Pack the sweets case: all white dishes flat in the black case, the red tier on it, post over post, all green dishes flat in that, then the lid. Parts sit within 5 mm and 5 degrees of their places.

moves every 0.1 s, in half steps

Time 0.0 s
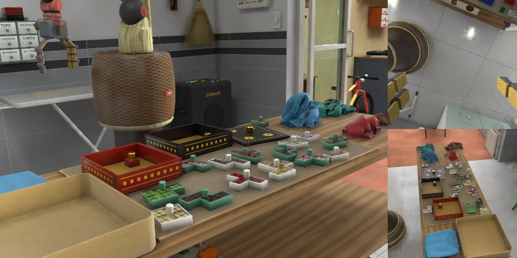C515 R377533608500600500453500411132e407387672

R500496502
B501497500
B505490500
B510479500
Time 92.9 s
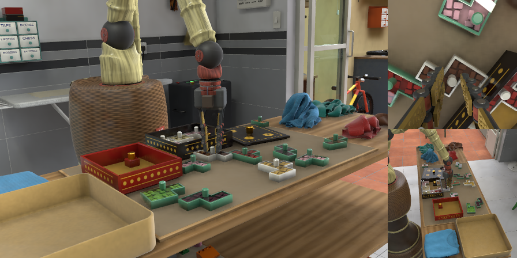C515 R512590543500600500403500524027e474433586

hold
hold
hold
hold
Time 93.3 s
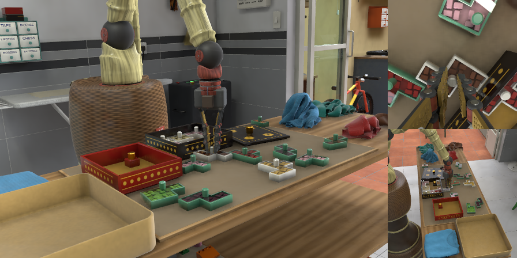C515 R512590543500600500403500525014e474433586

hold
hold
R500486502
R500476502
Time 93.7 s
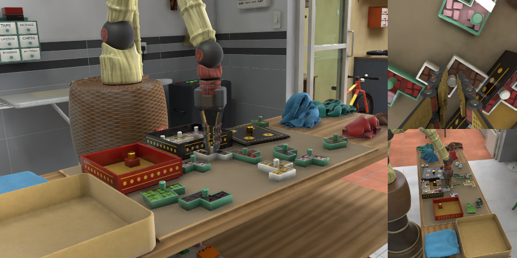C515 R512589543500600500403500524014e474433586

R500460502
R498452502
R498450502
R498458502
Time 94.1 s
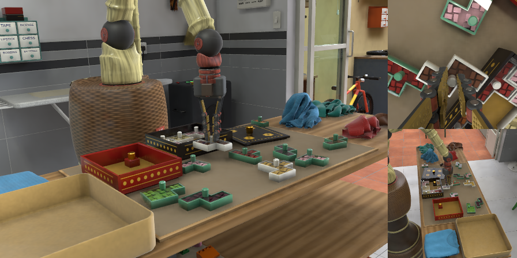C515 R512580544500600500403500524014e471427589

R500476502
R500490500
hold
hold
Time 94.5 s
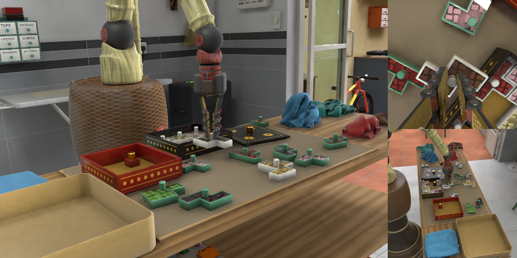C515 R512579543500600500403500524014e471426590

R498482502
R499468504
R496454509
R490456520500502500500
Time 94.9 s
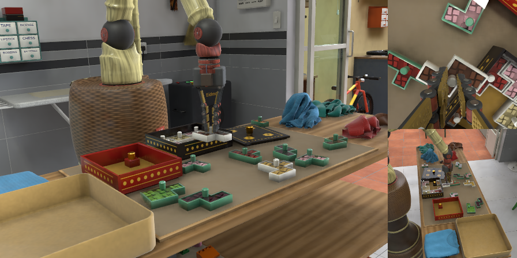C515 R512573544500600500403500525014e468423593

R477468541
R466486566
R454494590500502502500
R448496600502504502500
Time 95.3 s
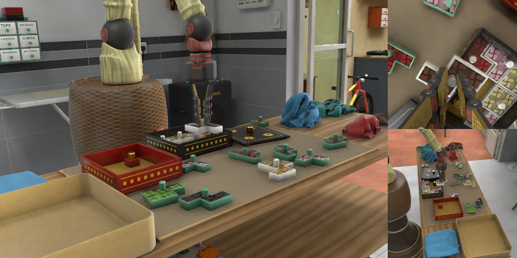C515 R504570559500600499403500526014e463417601

R454504588
R466516566502502500500
R482534536
R492548514
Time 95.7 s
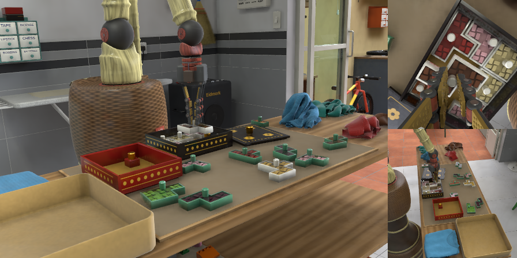C515 R498575570500600500404500527014e461415607

R496544503
R496530501
R496510501
R496500503
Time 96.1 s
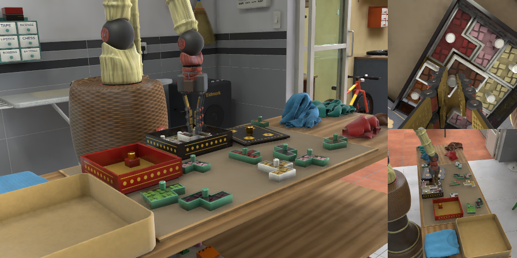C515 R498581570500600500404500528014e465419603

hold
hold
R500500498
R501502496
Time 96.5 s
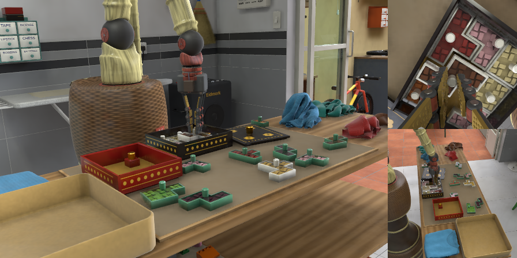C515 R498582570500600500404500527014e465419603

R499504496
R500504498
R498506500
R498508502
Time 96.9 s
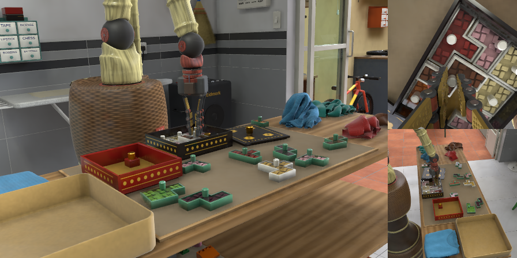C515 R499583569500600500404500528014e466421601

R498512502
R498514502
R496512503
R498508500
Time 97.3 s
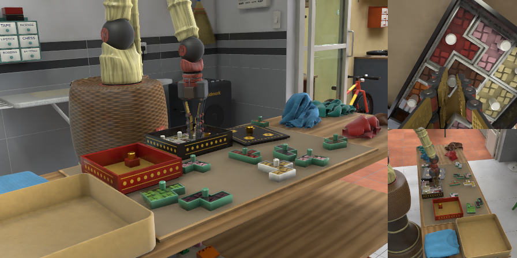C515 R499587570500600500404500527014e468423600

R498504500
R498504500
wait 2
R500498500500500500510
R500498500500500500505
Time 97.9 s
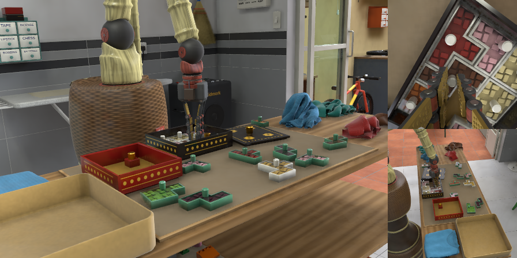C515 R498588570500600500404500528014e468424599

hold
hold
hold
R498498502
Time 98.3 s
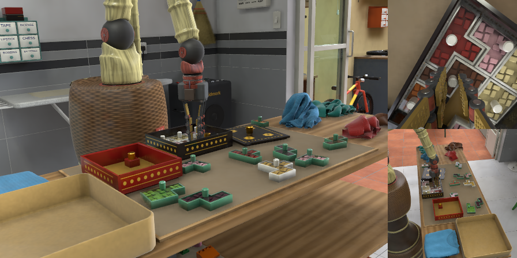C515 R499588569500600500404500528019e468424599

hold
hold
hold
R498484500
R498468500500500500508
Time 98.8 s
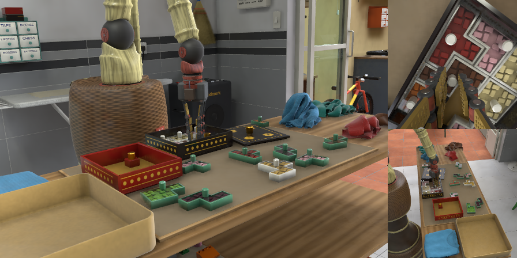C515 R499587570500600500404500528019e468423599

R502454498
R505452493
R522466475
R544484451500498500500
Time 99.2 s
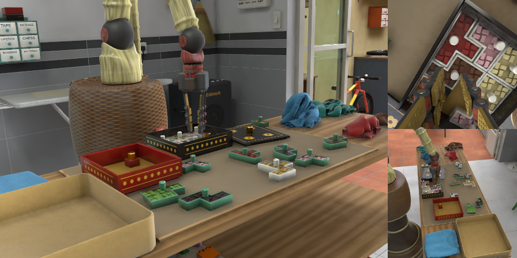C515 R500579568500600500404500528027e465419603

R567498426500496500500
R584500407500496500500
R592496395500496500500
R593496393500496500500
